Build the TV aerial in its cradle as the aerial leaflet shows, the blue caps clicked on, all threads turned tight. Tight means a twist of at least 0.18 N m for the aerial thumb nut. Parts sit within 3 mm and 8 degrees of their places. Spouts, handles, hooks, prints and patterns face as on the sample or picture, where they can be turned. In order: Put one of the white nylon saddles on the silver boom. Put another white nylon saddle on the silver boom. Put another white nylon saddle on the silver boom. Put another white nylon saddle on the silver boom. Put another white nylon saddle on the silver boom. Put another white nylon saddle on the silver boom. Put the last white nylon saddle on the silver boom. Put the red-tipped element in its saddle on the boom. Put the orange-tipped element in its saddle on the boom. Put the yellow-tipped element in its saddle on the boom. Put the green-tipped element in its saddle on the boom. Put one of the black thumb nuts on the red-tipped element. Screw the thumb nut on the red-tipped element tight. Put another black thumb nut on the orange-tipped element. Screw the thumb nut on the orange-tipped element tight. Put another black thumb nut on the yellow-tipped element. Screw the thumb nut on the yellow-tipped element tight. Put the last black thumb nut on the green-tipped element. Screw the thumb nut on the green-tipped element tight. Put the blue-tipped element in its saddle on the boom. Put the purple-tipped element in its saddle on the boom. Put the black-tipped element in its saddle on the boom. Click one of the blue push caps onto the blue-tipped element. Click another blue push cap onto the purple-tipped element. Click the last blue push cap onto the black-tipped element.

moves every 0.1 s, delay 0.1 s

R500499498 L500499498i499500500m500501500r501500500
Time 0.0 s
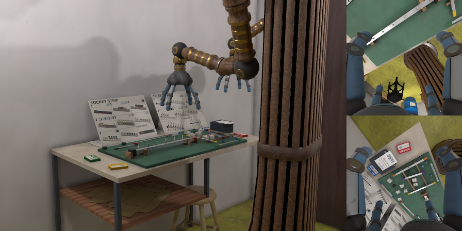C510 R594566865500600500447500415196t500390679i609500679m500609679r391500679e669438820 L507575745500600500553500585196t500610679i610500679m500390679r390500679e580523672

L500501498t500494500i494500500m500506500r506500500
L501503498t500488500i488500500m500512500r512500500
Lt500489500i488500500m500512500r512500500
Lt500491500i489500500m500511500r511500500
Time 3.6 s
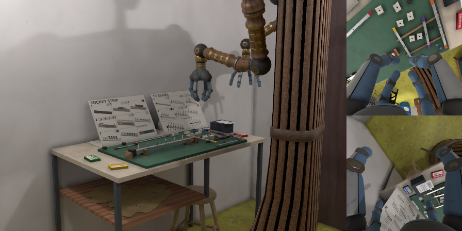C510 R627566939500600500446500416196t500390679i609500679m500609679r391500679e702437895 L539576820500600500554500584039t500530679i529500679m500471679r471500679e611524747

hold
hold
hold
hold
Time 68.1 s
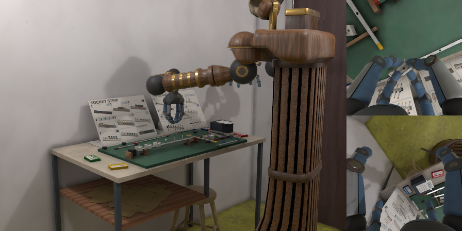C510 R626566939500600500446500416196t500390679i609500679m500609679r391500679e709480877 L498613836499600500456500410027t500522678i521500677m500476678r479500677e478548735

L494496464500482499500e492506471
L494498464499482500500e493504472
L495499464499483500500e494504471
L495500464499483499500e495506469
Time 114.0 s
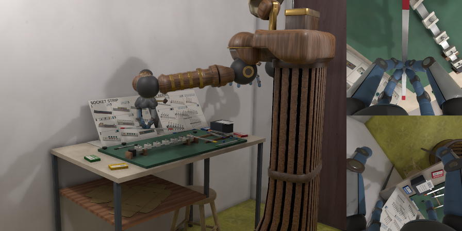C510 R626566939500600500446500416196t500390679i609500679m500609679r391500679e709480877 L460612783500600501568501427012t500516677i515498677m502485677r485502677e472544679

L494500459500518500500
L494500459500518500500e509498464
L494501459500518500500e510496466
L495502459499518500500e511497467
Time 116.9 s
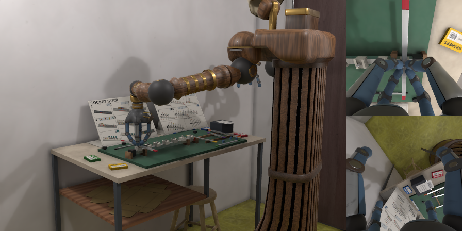C510 R626566939500600500446500416196t500390679i609500679m500609679r391500679e709480877 L453624735500600500498500400012t500515677i515498677m502485677r485502677e488547636

Lt500503500i503502500m498498500r498498499
Lt500508502i508502502m498492502r493498501
Lt500509502i510501502m498490502r491498502
hold
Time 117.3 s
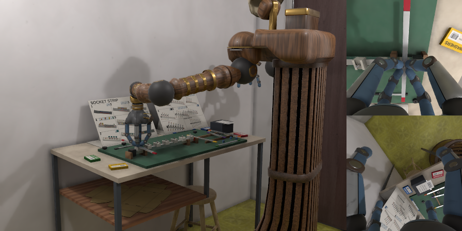C510 R626566939500600500446500416196t500390679i609500679m500609679r391500679e709480877 L453625735500600500498500400014t500517677i516499676m501484677r483501677e488547637

Li504500501
hold
hold
hold
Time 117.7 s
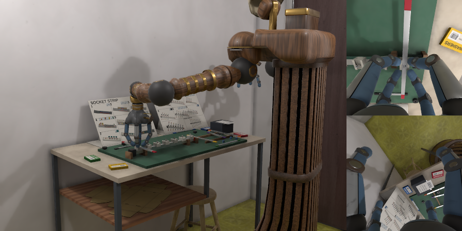C510 R626566939500600500446500416196t500390679i609500679m500609679r391500679e709480877 L453625735500600500498500400031t500525678i525500679m500475678r476500679e488547637

hold
hold
hold
L501499499500497500500
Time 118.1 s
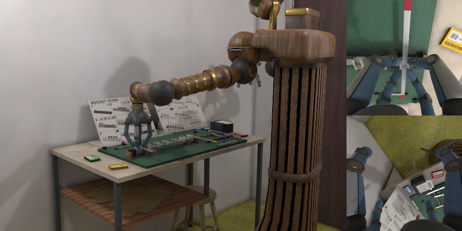C510 R626566939500600500446500416196t500390679i609500679m500609679r391500679e709480877 L453625735500600500498500400031t500525679i525500679m500475679r475500679e488547637

L501497499500495500500
L501489499500496500500
L503481501t500498500i498500500m500502500r502500500
L512475510t500497499i496500498m500504498r505500498
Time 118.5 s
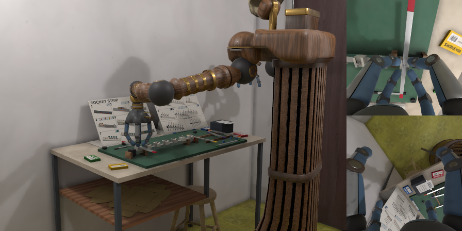C510 R626566939500600500446500416196t500390679i609500679m500609679r391500679e709480877 L453623735500600500503500400031t500525679i525500679m500475679r475500679e488547637

L523473520t500490495i485500492m500515492r515500492e490487513
L532479528500501500500t500499499i497500499m500502499r503500499e487489520
L538487533t500494497i491500496m500509496r509500496e486496524
L540494534t500490495i486500492m500514492r514500492e486502528
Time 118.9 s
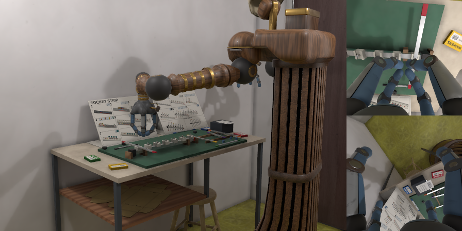C510 R626566939500600500446500416196t500390679i609500679m500609679r391500679e709480877 L462612743500600500503500400015t500518675i515500674m500484674r485500674e484542641

L540497534500501500500t500487493i482500489m500518490r518500489e486504531
L540499534t500508505i511500506m500489506r488500506e486504534
L540500534m500488507r487499507e486504538
L539500535501501499500e487504541
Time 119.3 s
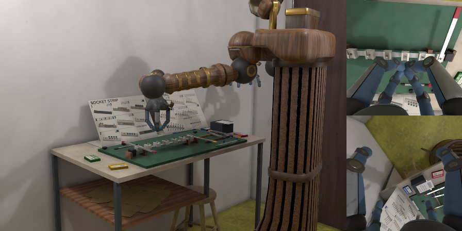C510 R626566939500600500446500416196t500390679i609500679m500609679r391500679e709480877 L479610759499600499502500400007t500514674i511501673m500488673r489501673e478542655

L539499535e489505543
L539499534i502500501e490503545
L540500534
L540500534500501500500
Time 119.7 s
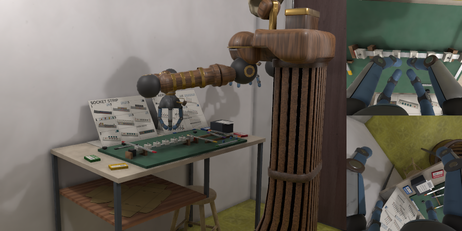C510 R626566939500600500446500416196t500390679i609500679m500609679r391500679e709480877 L497610775500600500501500400026t500523679i522500678m500478679r478500679e472543674

L540499534
L540499534e500505553
L539499534501501499500e502502551
L539500534e505502552
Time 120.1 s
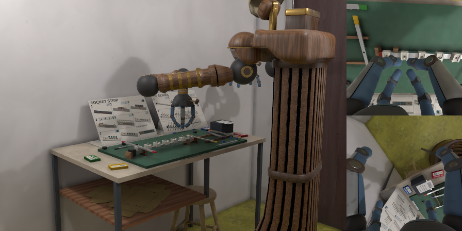C510 R626566940500600500446500416196t500390679i609500679m500609679r391500679e709480877 L514611791499600499500499400026t500523679i522500679m500478679r478500679e471545698

L540500534e508503553
L540499534501501500500e511503553
L539499534e513502551
L540499534e517503552
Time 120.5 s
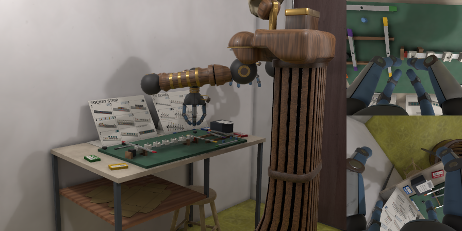C510 R626566939500600500446500416196t500390679i609500679m500609679r391500679e709480877 L531611808500600499499499400026t500523679i522500679m500478679r478500679e474546721

L540499534e519502550
L539500533501501500500e522500549
L539500533e524500547
L540500534e527501546
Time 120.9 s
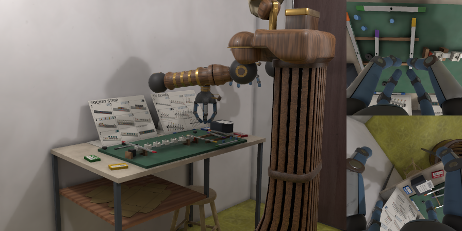C510 R626566940500600500446500416196t500390679i609500679m500609679r391500679e709480877 L549611824499600499498499400026t500523679i522500679m500478679r478500679e482546744

L540501534501501499500e529500544
L539503534
L538504533
L535506530
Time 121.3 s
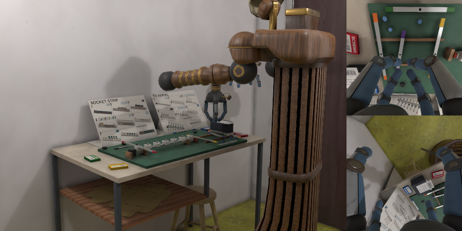C510 R626566939500600500446500416196t500390679i609500679m500609679r391500679e709479877 L564611838500600499497499400026t500523679i522500679m500478679r478500679e494546764

L530508525e528502528
L522508518501501500500
L514506511
L506503505
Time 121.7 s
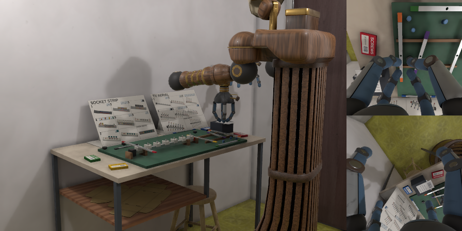C510 R627566940500600500446500416196t500390679i609500679m500609679r391500679e709479877 L579615852500600499496499400026t500523679i522500679m500478679r478500679e507547777

hold
hold
hold
L501508497
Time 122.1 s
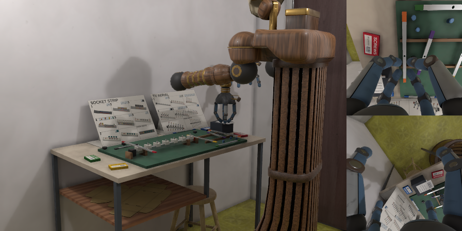C510 R626566939500600500446500416196t500390679i609500679m500609679r391500679e709479877 L581616853500600499496499400026t500523679i522500679m500478679r478500679e508548779

L501517496
L501523497
L501526498e503512499
L501525498
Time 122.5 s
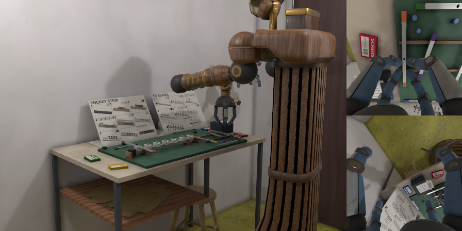C510 R626566939500600500446500416196t500390679i609500679m500609679r391500679e709479877 L581623853500600499496499400026t500523679i522500679m500478679r478500679e508552778

L500520498
L500514498
L500509499501500500500t500497500i498500500m500502500r503500500
L501505499t500495500i495500500m500508500r505500500
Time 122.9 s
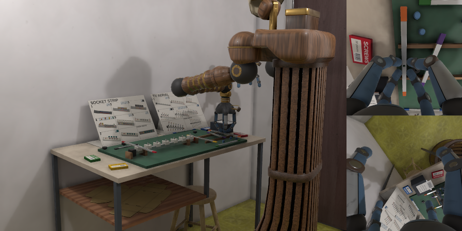C510 R626566939500600500446500416196t500390679i609500679m500609679r391500679e709479877 L581632853500600499496499400026t500523679i522500679m500478679r478500679e509556777

Lt500495500m500505500r505500500
L500500498t500495500i495500500m500505500r505500500
Lt500499500i495500500m500500499r500500499
Lt500499499i497500499m500501499r502500499
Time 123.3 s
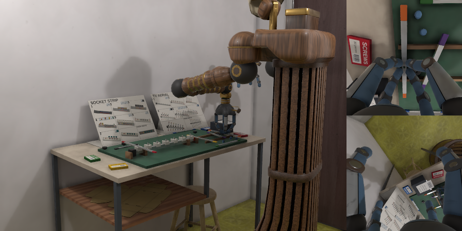C510 R626566939500600500446500416196t500390679i609500679m500609679r391500679e709479877 L581634853500600500496500400017t500518679i518500679m500482679r481500679e509557777

L500500499t500496498i494500497m500507497r506500497
Lt500492496i491500494m500511495r511500495
Lt500493497
L501498499
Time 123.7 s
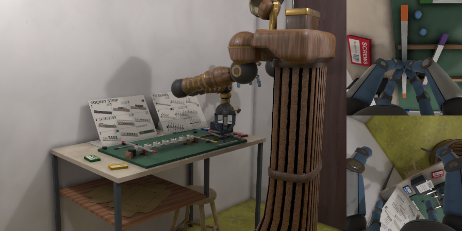C510 R626566939500600500446500416196t500390679i609500679m500609679r391500679e709479877 L581634853500600500496500400010t500514678i515498678m502485678r485502678e509557777

L501490498
L499479497e498489502
L493466493e492481499
L487459487e486480493
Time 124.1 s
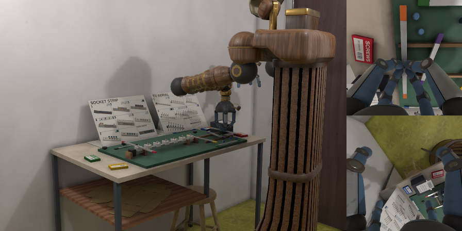C510 R626566940500600500446500416196t500390679i609500679m500609679r391500679e709479877 L580628852500600500496500400009t500514678i515498678m502486678r485503678e508555777

L477464478e477482483
L468473470
L462483465
L460489464
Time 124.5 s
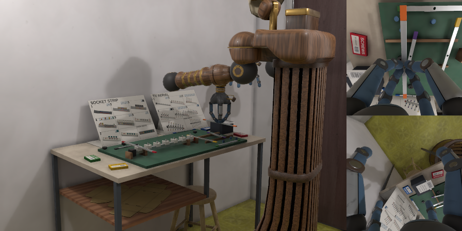C510 R626566939500600500446500416196t500390679i609500679m500609679r391500679e709480877 L569614842500600501496501400009t500514678i515498678m502486678r485503678e498547769

L460495463e471498460
L461498463e473496459
L461499463e475499456
L460500463e477500454
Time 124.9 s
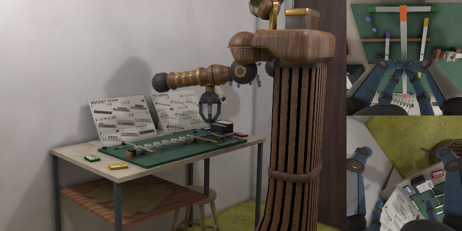C510 R626566939500600500446500416196t500390679i609500679m500609679r391500679e709480877 L552612826500600501496501400009t500514678i515498678m502486678r485503678e485546749

L460500463
L460499463
L461499463e485499451
L461500463e487496450
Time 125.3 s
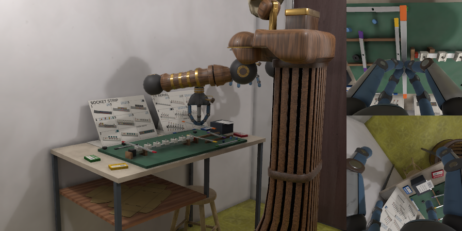C510 R626566939500600500446500416196t500390679i609500679m500609679r391500679e709480877 L534612810500600501496501400009t500514678i515498678m502486678r485503678e475547727

L461499463e490496450
L460499463e493497449
L461499463e496498449
L461500463e499497451
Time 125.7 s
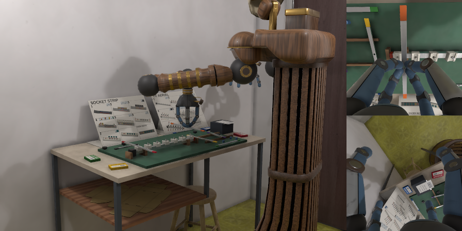C510 R626566939500600500446500416196t500390679i609500679m500609679r391500679e709480877 L517612794500600501496501400009t500514678i515498678m502486678r485503678e471546703

L461500463e501496451
L460499463e504496453
L460499463e506496454
L461500464e508496457
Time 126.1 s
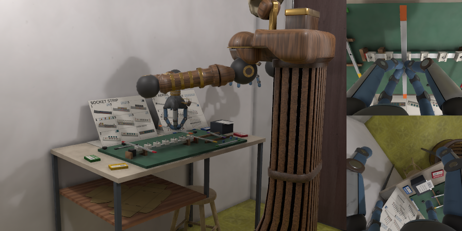C510 R626566939500600500446500416196t500390679i609500679m500609679r391500679e709480877 L499612777500600501496501400009t500514678i515498678m502486678r485503678e472545679

L461500464e509495459
L461501464e511496460
L460503463e512497464
L461505464e512497468
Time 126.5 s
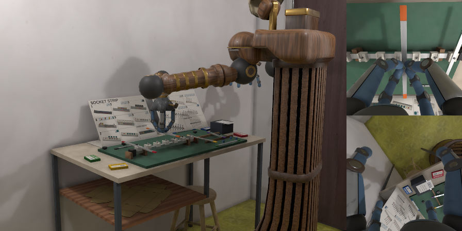C510 R626566939500600500446500416196t500390679i609500679m500609679r391500679e709480877 L482612762500600501496501400009t500514678i515498678m502486678r485503678e477543659

L465507467
L471508472500499501500
L478508479
L486506486
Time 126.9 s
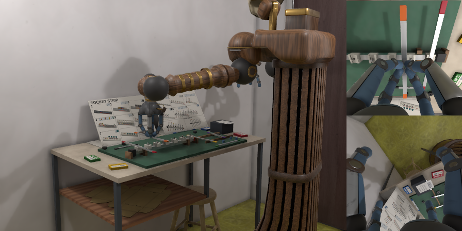C510 R626566939500600500446500416196t500390679i609500679m500609679r391500679e709480877 L468616748500600501497501400009t500514678i515498678m502486678r485503678e482543645

L494503493
L499501497
hold
hold
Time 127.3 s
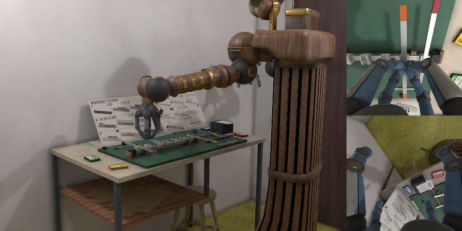C510 R626566939500600500446500416196t500390679i609500679m500609679r391500679e709480877 L465617746500600500497500400009t500514678i515498678m502486678r485503678e484544643

hold
L501501498500501500500
L501504498
L501505497500501500500
L502505497500502500500
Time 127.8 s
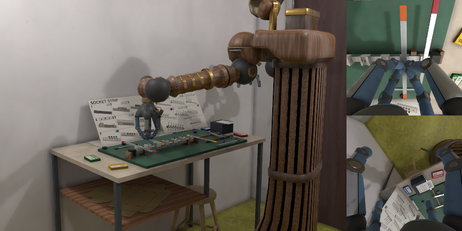C510 R626566939500600500446500416196t500390679i609500679m500609679r391500679e709480877 L465618745500600500496500400009t500514678i515498678m502486678r485503678e484545642

L502505498
L501505498
L500505499
L500505499
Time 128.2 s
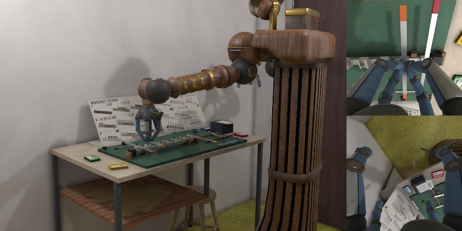C510 R626566939500600500446500416196t500390679i609500679m500609679r391500679e709480877 L466621745500600500494500400009t500514678i515498678m502486678r485503678e485546642

L501505499
L501505499e499500503
L500505499
L500504499t500496498i493502497
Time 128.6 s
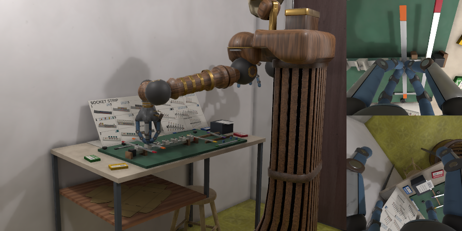C510 R626566939500600500446500416196t500390679i609500679m500609679r391500679e709480877 L466623745500600500494500400009t500514678i515498678m502486678r485503678e485547642

Lt500500499i497502498m498503498r503497498
Lt500506500i504502500m498496500r496497500
Lt500510501i509502501m498490501r490497501
Lt500510501i511502501m498490501r490498501
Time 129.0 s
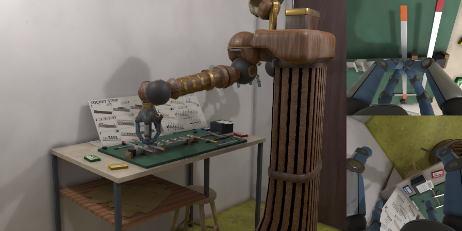C510 R626566939500600500446500416196t500390679i609500679m500609679r391500679e709480877 L465624745500600500494500400011t500515677i515498677m502485678r485502678e485547642

Li507501501
hold
Li501500501
hold
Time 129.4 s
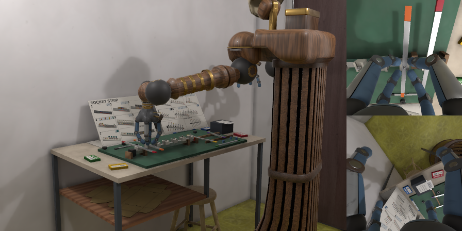C510 R626566939500600500446500416196t500390679i609500679m500609679r391500679e709480877 L465624745500600500494500400030t500525678i524500678m500475678r475500679e485547642

hold
hold
hold
hold
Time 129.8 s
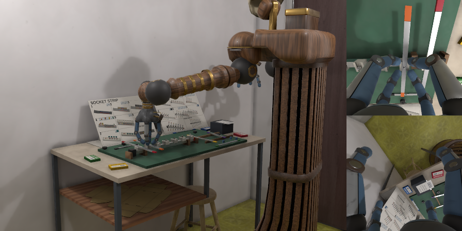C510 R626566939500600500446500416196t500390679i609500679m500609679r391500679e709480877 L465624745500600500494500400031t500525678i525500679m500475679r475500679e485547642

L501499499500495500500
L501497499500490500500
L500490499500493500500
L502481500
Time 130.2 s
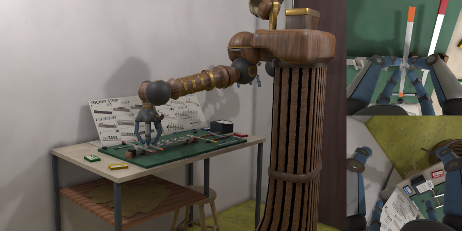C510 R626566939500600500446500416196t500390679i609500679m500609679r391500679e709480877 L466624745500600500502500400031t500525678i525500679m500475679r475500679e485548642

L513474510
L525473521e488487520
L532480529500501500500t500499500e485489528
L537488533e485497533
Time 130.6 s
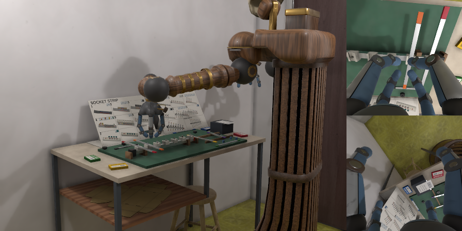C510 R626566939500600500446500416196t500390679i609500679m500609679r391500679e709480877 L471614750500600500503500400031t500525678i525500679m500475679r475500679e482543646

L539494535500501500500e485501539
L540497535e486503541
L540499534501502499500e488503542
L540499534
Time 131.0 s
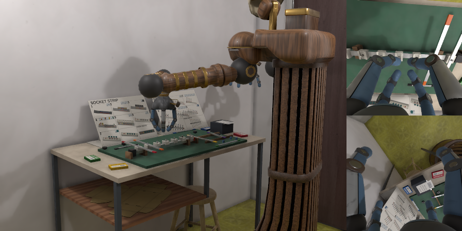C510 R626566940500600500446500416196t500390679i609500679m500609679r391500679e709480877 L487611766499600500502500400030t500524678i525500679m500475679r475500679e475542662

L540499534
L540500535500501500500
L539500535500502500500
L539500535e499503554
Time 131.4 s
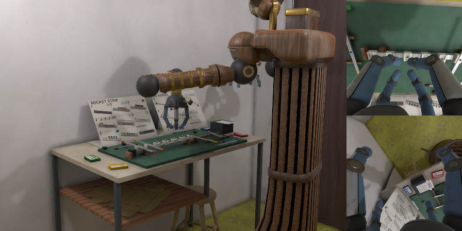C510 R626566939500600500446500416196t500390679i609500679m500609679r391500679e709480877 L505610782499600500500500400030t500524678i525500679m500475679r475500679e471544684

L539500534501501499500e502502553
L540501534e504502552
L540503534501501500500
L538505534501502500500
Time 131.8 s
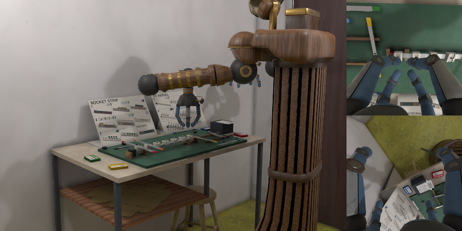C510 R626566939500600500446500416196t500390679i609500679m500609679r391500679e709480877 L522611798500600499499499400030t500524678i525500679m500475679r475500679e471545708

L535507531
L531508526e512506539
L522507518
L514506511501501500500
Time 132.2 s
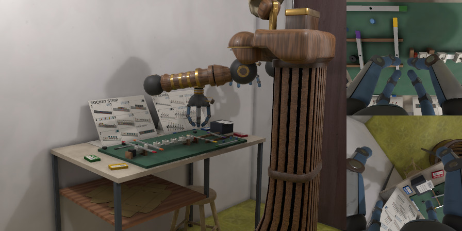C510 R626566940500600500446500416196t500390679i609500679m500609679r391500679e709480877 L537614813500600499497499400030t500524678i525500679m500475679r475500679e476548729

L507504504
L502501500
hold
hold
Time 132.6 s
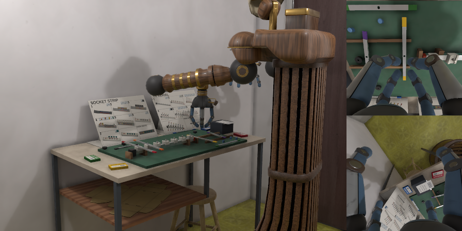C510 R626566939500600500446500416196t500390679i609500679m500609679r391500679e709480877 L541616816500600500496500400030t500524678i525500679m500475679r475500679e478549734

L501508498
L501517498
L500523498
L499526498e503512499
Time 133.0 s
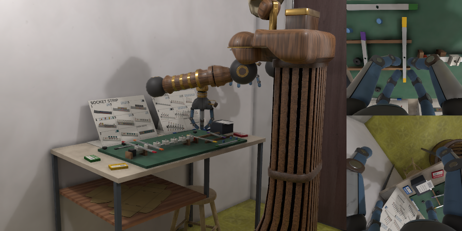C510 R626566939500600500446500416196t500390679i609500679m500609679r391500679e709480877 L541620816500600500496500400030t500524678i525500679m500475679r475500679e478551733

L500525499e503511500
L500520499e503511500
L501514499e502508500
L501509498t500498500i497500499m500502500r502500500
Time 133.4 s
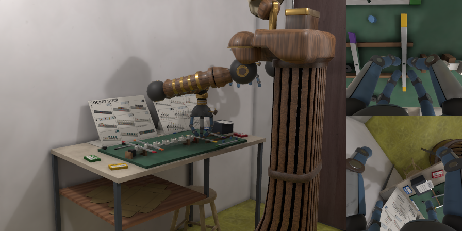C510 R626566939500600500446500416196t500390679i609500679m500609679r391500679e709480877 L541631816500600500496500400030t500524678i525500679m500475679r475500679e479557732

L500505498t500493500i491500499m500508500r508500500
L500502499t500489500i488500500m500511500r512500500
Lt500499500i498500499m500502499r502500499
Lt500497498i494500496m500506496r506500496
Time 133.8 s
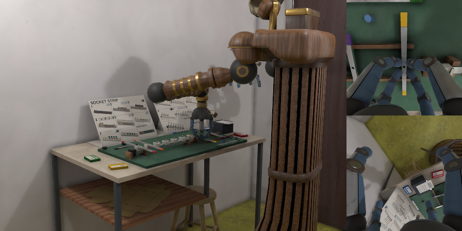C510 R626566939500600500446500416196t500390679i609500679m500609679r391500679e709480877 L541634816500600500496500400018t500518679i519500679m500481679r481500679e480558732

Lt500495497i492500496m500508496r508500496
Lt500493498i491500497m500509497r509500497
Li492501497
L500500498
